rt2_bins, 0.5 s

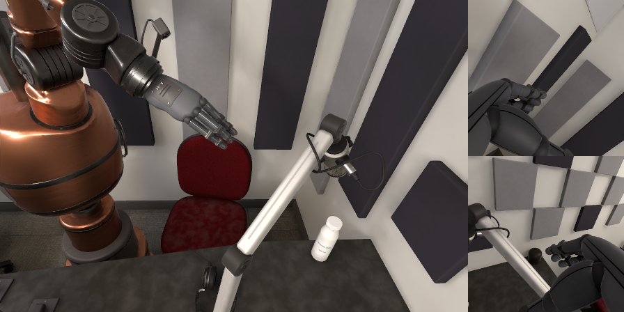R 120 -648 1511, 61 -12 -78, -12 -99 6, 81, tips 13 -10 103, 18 89 104, 3 90 105, -11 90 102. L 401 116 1660, 22 -97 -8, -97 -23 11, 81, tips 13 10 103, 18 -89 104, 3 -89 105, -11 -90 102. Camera -152 -923 1745, 61 49 -62, 66 -75 6

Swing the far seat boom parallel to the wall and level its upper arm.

0 174 83 146 103 173 98 0 128 128 128 128 128 128 128 128 128 128 128 128 128 128 128 128 128 128 0 128 128 128 128 128 128 128 128 128 128 128 128
